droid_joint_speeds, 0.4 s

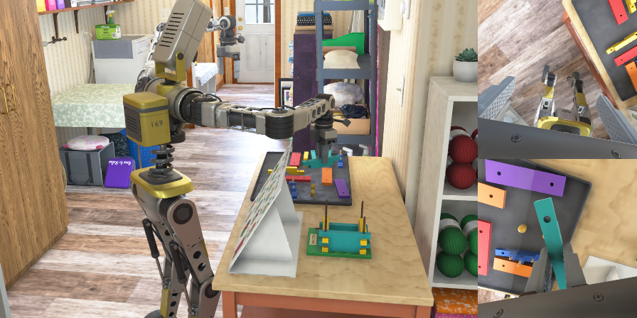R joints 88 75 -86 98 -90 91 37, 419 -410 162, 1 0 -100, -23 -97 0, 17. L joints 141 33 -110 96 -47 97 -122, 381 133 403, 0 0 -100, 0 -100 0, 110. Torso joints 471. Base. Camera -810 -1699 797, 52 78 -34, 82 -56 -3

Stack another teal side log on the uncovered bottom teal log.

[-0.06, 0.50, 0.10, -0.29, 0.01, 0.04, -0.27, 1.00, 0.00, 0.00, 0.00, 0.00, 0.00, 0.00, 0.00, 0.00, 0.000, 0.000, 0.000, 0.000]
